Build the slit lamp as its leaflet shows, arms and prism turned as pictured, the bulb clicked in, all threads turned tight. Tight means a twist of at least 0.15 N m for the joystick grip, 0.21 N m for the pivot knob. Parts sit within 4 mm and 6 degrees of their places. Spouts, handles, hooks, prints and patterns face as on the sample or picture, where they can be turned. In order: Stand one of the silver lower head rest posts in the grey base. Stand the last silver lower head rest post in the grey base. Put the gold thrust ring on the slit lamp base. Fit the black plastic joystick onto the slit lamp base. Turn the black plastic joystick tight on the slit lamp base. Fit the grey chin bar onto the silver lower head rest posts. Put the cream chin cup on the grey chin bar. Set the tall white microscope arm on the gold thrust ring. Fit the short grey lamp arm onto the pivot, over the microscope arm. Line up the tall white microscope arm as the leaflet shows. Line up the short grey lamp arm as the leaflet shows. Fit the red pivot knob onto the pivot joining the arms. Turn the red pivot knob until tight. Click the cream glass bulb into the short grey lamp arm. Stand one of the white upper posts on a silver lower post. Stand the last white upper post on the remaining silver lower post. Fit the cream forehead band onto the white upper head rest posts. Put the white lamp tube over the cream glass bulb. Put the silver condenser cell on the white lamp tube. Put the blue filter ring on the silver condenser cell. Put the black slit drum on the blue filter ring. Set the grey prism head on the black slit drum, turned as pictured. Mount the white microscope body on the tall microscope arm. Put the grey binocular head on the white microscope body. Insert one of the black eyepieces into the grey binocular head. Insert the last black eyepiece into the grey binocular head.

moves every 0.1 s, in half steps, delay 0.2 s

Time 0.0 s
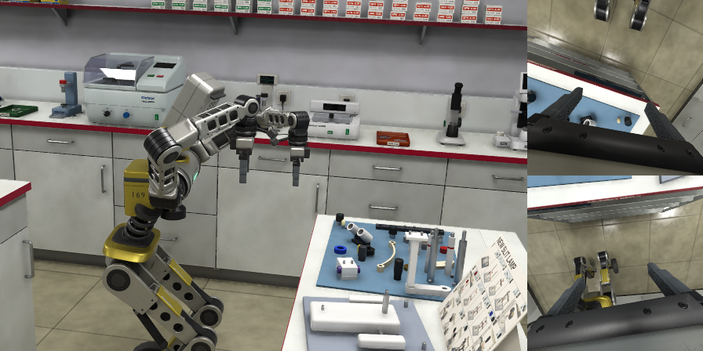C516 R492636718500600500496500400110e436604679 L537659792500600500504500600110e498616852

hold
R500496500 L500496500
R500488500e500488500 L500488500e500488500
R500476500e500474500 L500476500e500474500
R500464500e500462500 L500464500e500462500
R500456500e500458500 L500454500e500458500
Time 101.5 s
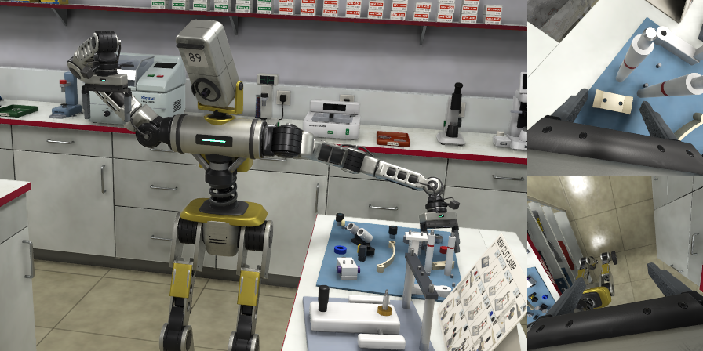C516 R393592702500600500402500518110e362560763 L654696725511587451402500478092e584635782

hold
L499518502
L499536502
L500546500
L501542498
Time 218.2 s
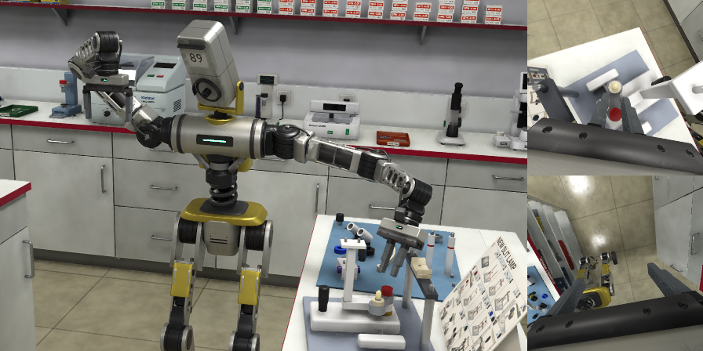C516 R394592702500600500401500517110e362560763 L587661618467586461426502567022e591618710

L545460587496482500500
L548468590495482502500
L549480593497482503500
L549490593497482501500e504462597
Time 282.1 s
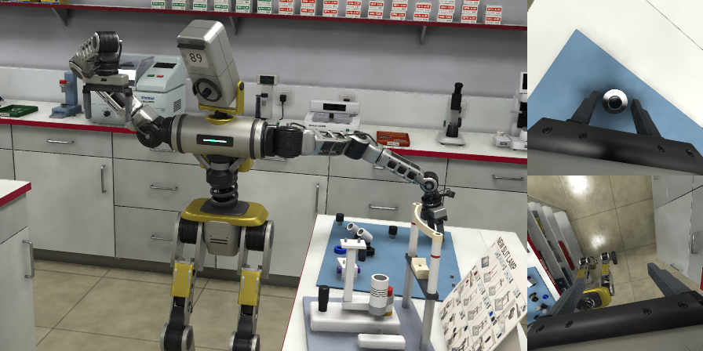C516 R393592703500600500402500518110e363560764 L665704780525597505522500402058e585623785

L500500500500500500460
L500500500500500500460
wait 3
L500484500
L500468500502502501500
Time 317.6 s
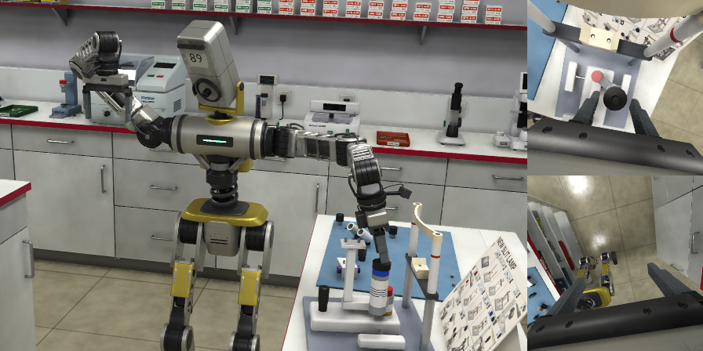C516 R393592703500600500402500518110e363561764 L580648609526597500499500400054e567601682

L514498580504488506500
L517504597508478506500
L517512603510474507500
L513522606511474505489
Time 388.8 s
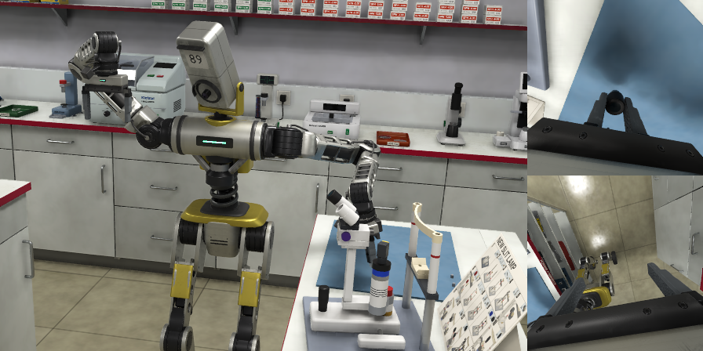C516 R393592701500600500402500518110e363561762 L592692700524597499487504599028e593627770

hold
hold
hold
hold
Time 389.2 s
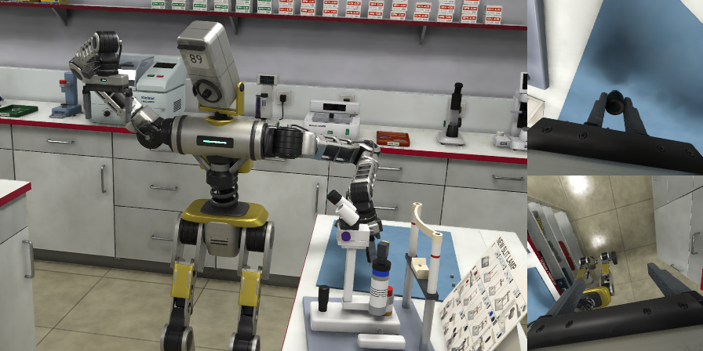C516 R394592702500600500402500518110e363561763 L592692700524597499487504599028e593627771

L478500491498500499500
L455498478
L432498466496500500500e518504449
L418496458493500501500e523488425
L414490452494500499500e529466397
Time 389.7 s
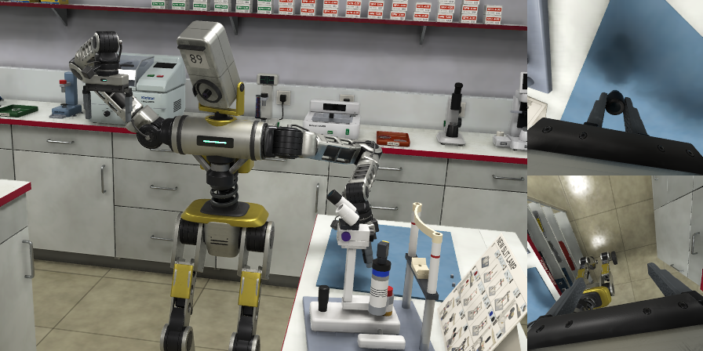C516 R394592702500600500402500518110e363561762 L586692697525597498487505599028e595627764

L416484447496500500500e525450376
L423474441496498500500e513454373
L430464435494498498500
L440454431495498496500
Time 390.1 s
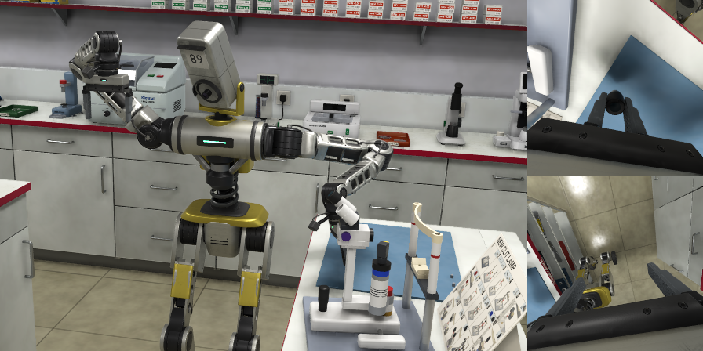C516 R394592702500600500402500518110e363561762 L568690686525597494487510599028e600618740

L449446426496498494500
L456440425497500492500
L461438424497500492500
L466434427498498490500
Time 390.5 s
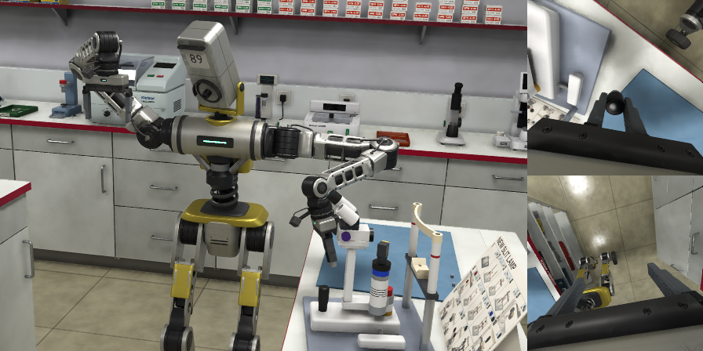C516 R394592702500600500402500518110e363561762 L556679671529595491486513598028e596612716

L471432426497498488500e453456421
L473430425498498484500e447448425
L475428426501498483500e444446433
L478428430501498483500
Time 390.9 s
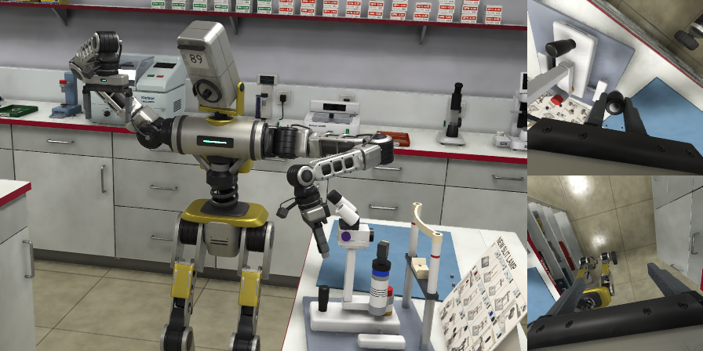C516 R394592702500600500402500518110e363561762 L549665655536593490486516598028e586603699

L480426430500498480500
L482422431501498478500
L483418432503498477500e423444456
L488416436504498476500e419440465
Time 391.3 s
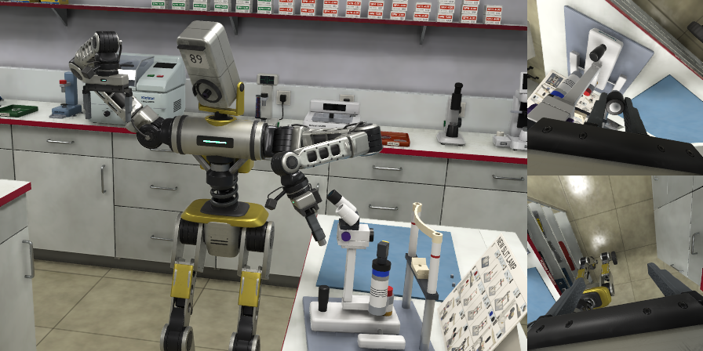C516 R394592702500600500402500518110e363561762 L544649640549587492487517598028e572593686

L493414440502496475500e415440475
L498414443502496475500e418452478
L502414444502498475500
L507430453502498479500
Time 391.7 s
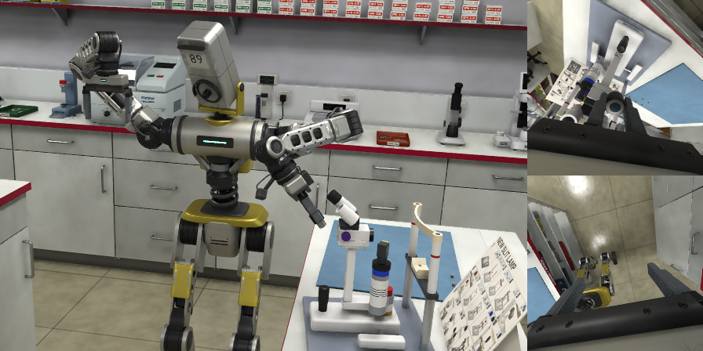C516 R394592702500600500402500518110e363561762 L541631627564577495487517598028e554581680

L512450462502498481500
L523474473502498486500
L528492481500500489500
L522502490
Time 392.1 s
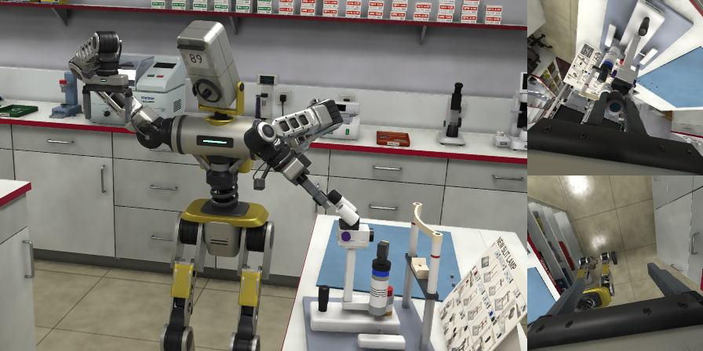C516 R394592702500600500402500518110e363561762 L543618617575567498488516598028e544579677

L512504497
L504504500
L502502501501500498500
hold
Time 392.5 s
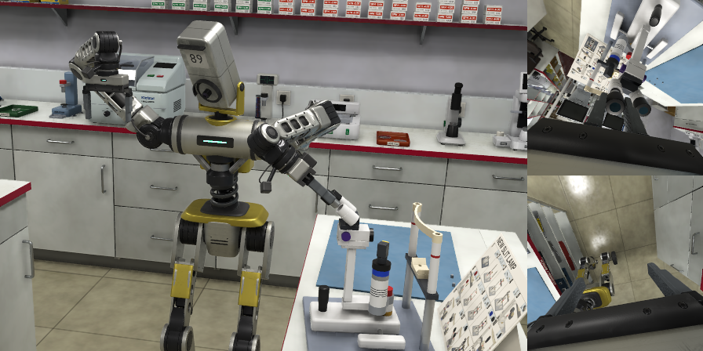C516 R394592702500600500402500518110e363561762 L547618616577564498488517598028e544580677

hold
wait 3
L499502502
hold
L502500501
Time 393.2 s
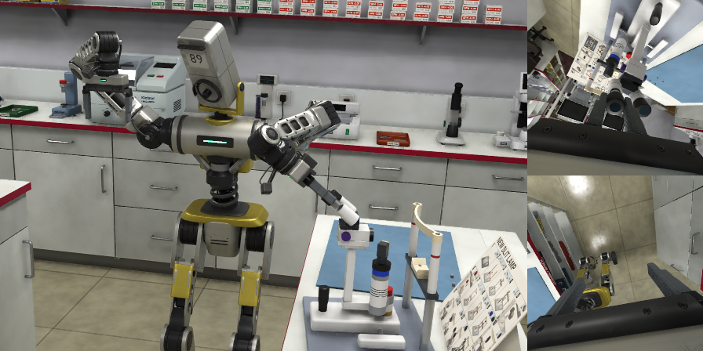C516 R394592702500600500402500518110e363561762 L547618616577564498488517598028e544580677

hold
hold
L500500500499500502500
L503500499
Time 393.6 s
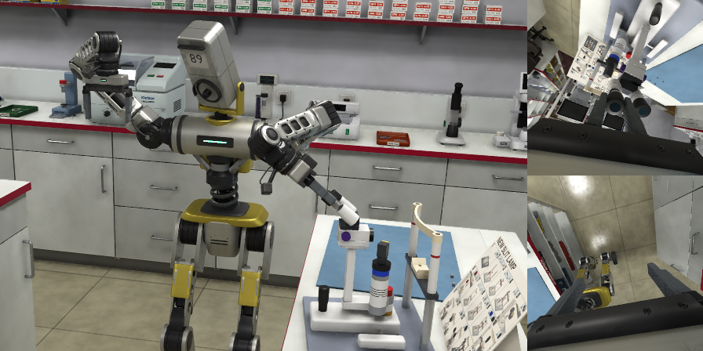C516 R394592702500600500402500518110e363561762 L547618616577564498488517598028e545580677

hold
L503502499
L503504499
L504504500
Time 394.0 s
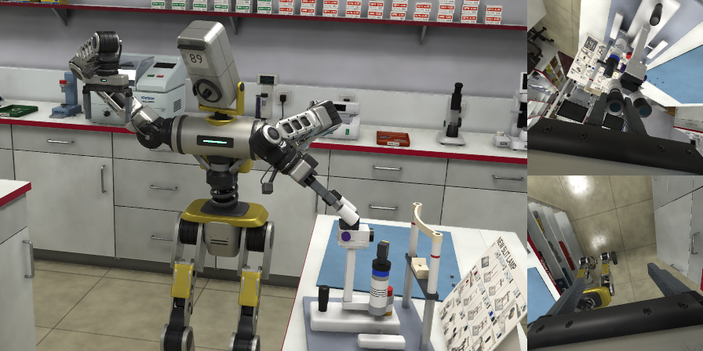C516 R394592702500600500402500518110e363561762 L548618616577564498488517598028e545580677

L506504501
L506504501
L507506499
L509506499
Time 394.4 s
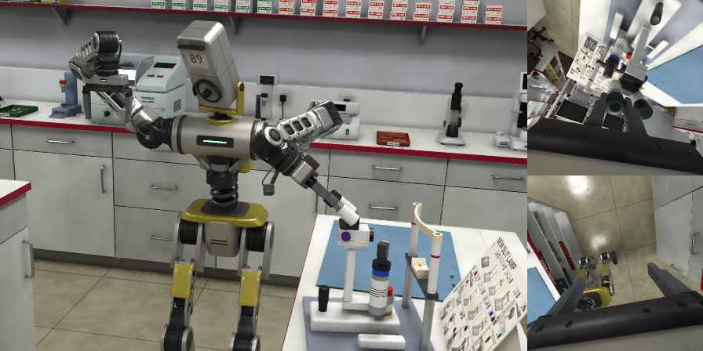C516 R394592702500600500402500518110e363561762 L549619616577564498488517598028e546580677

L506506501
hold
hold
L507506499
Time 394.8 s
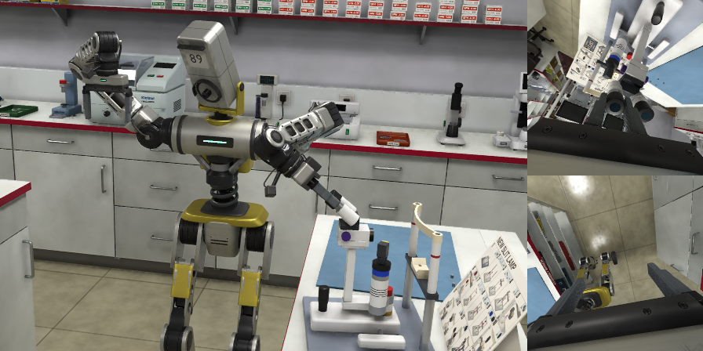C516 R394592702500600500402500518110e363561762 L550620616577564498489517598028e547581677

L513512499
L517516501
L519518502
L516518503
L514518502502498501500
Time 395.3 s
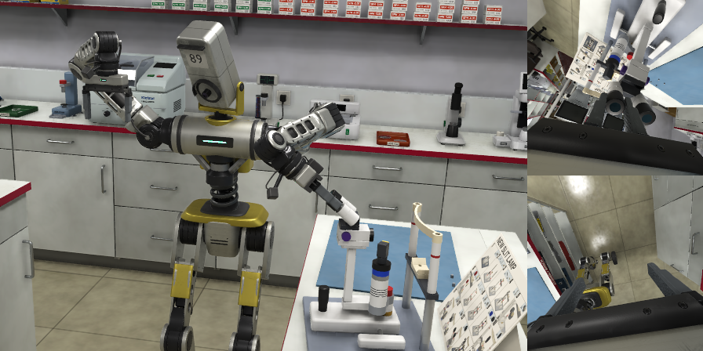C516 R393592702500600500402500518110e363561762 L552622616577564498489517598028e549581677

L517520501
hold
L513516501
L506508502
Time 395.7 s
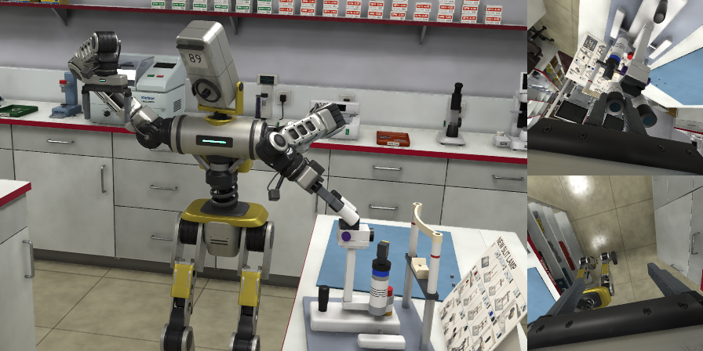C516 R393592702500600500402500518110e363561762 L552622616577564498489517598028e549582677

L504504502
L502502501502500501510
hold
hold
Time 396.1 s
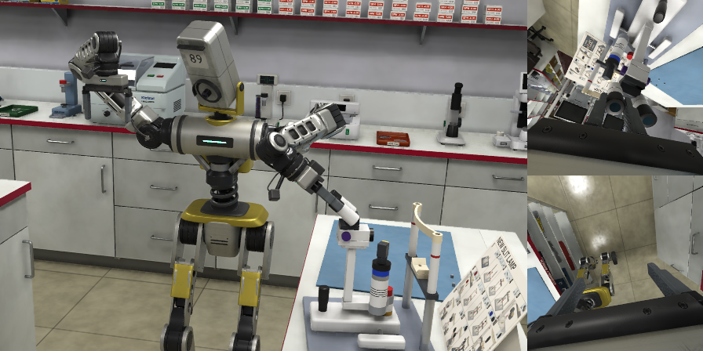C516 R394592702500600500402500518110e363561762 L552622616577564498488517598028e548582677

hold
hold
hold
hold
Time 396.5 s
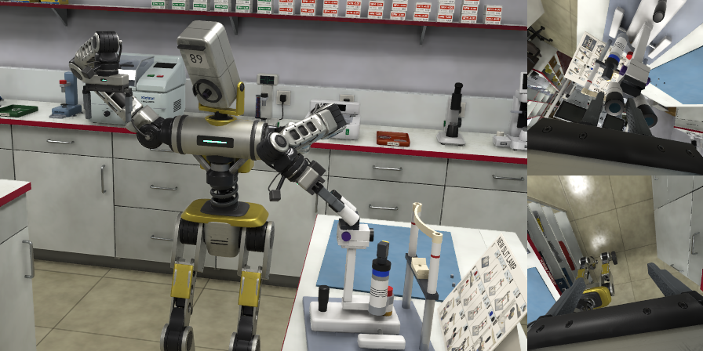C516 R394592702500600500402500518110e363561762 L552622616577564499488516598038e548582677

L482484501
L464470502
L454462500496502500500
L459466495491504501500
L471476481489504500500
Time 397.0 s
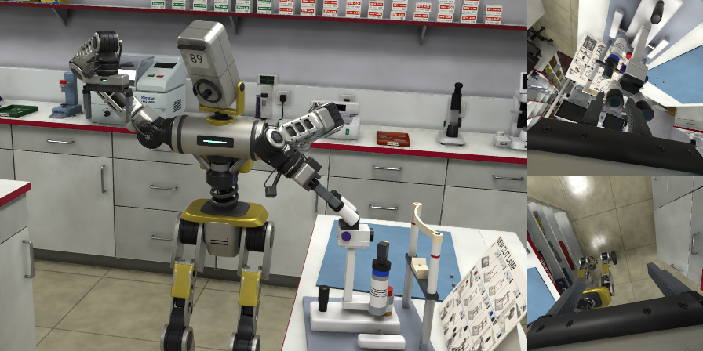C516 R394592702500600500402500518110e363561762 L547618616577564498488517598038e544580677

L484484467489504500500
L489488460497502501500
L488488462506498501500
L481484472512496498500
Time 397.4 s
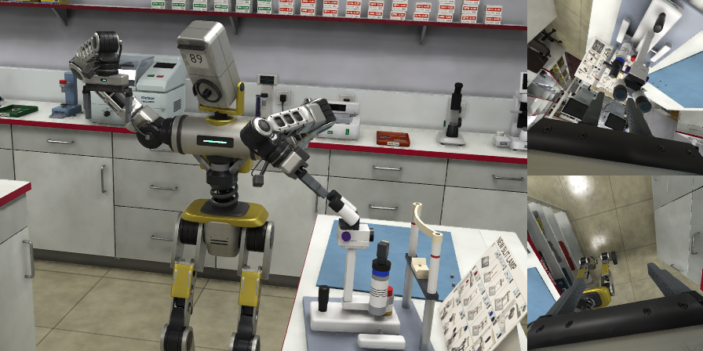C516 R394592702500600500402500518110e363561762 L542613611576564491491524597038e538579676

L477482482510496498540
L484488491504498500540
L495496496502498501540
L503500499500500500539
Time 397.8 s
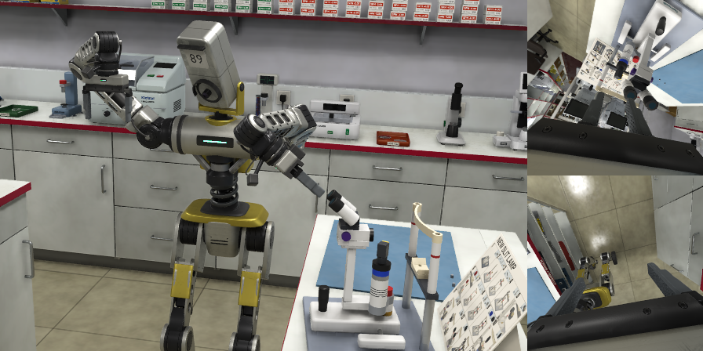C516 R394592702500600500402500518110e363561762 L538610606577564498488517598056e524584672

L500500500
hold
hold
hold
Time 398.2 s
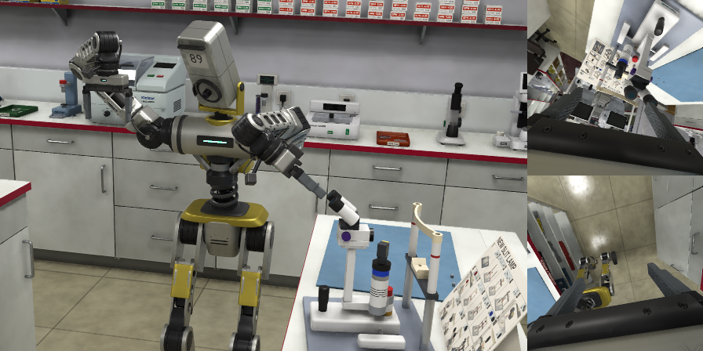C516 R394592702500600500402500518110e363561762 L538610606577564498488517598110e524584672

hold
hold
hold
hold
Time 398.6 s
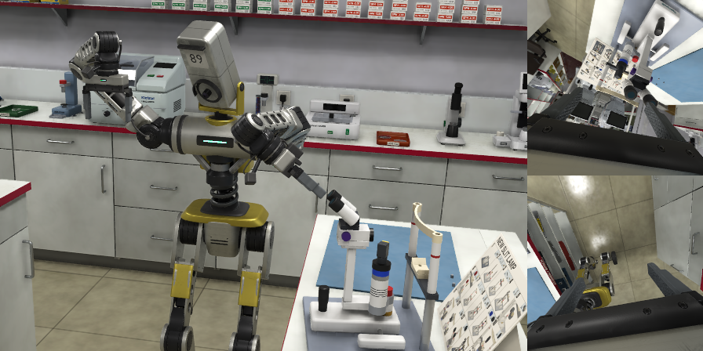C516 R394592702500600500402500518110e363561762 L538610606577564498488517598110e524584672

hold
hold
hold
hold
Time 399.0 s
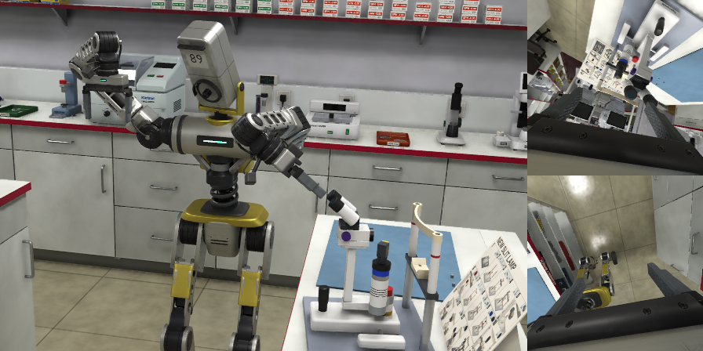C516 R394592702500600500402500518110e363561762 L538610606577564498488517598110e524584672

done
